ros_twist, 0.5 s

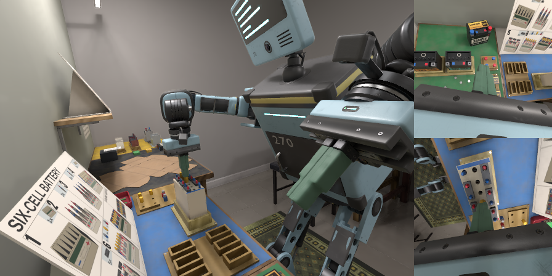R 488 -114 159, 0 0 -100, 100 1 0, 0. L 495 342 285, 69 -17 -70, -24 -97 0, 0. Base. Camera 675 485 408, -41 -88 -22, -89 44 -10

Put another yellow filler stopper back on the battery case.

right_twist: {linear: {x: 0.048, y: -0.108, z: 0.028}, angular: {x: 0.00, y: -0.01, z: 0.00}}
right_gripper: {position: 0.023}
left_twist: {linear: {x: 0.000, y: 0.000, z: 0.000}, angular: {x: 0.00, y: 0.00, z: 0.00}}
left_gripper: {position: 0.000}
cmd_vel: {linear: {x: 0.000, y: 0.000}, angular: {z: 0.000}}
